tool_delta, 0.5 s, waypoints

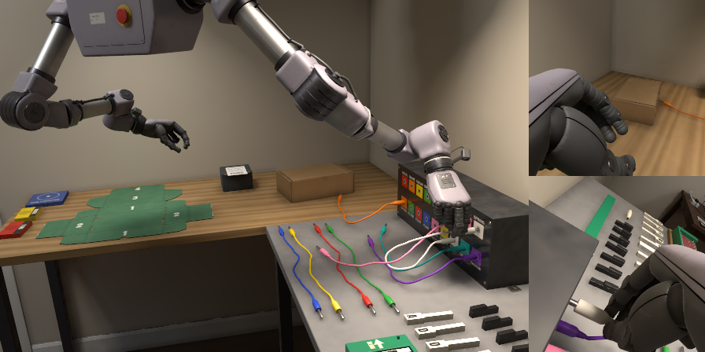R 413 462 1004, 7 100 0, 5 0 -100, 0, tips 14 38 124, 21 54 125, 5 52 125, -12 42 56, -28 40 51. L -290 344 1510, 62 75 -25, -57 21 -79, 22, tips 15 -28 124, 22 -65 125, 5 -66 125, -11 -40 66, -27 -38 59. Base. Camera 596, -2 29 96, 100 6 0

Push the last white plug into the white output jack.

R516495495500502499500t507541475i498477488m500478486r500501500l500500500 L502497502500500500501t500500501i500500500m500499499r500500500l500500500 B500500500
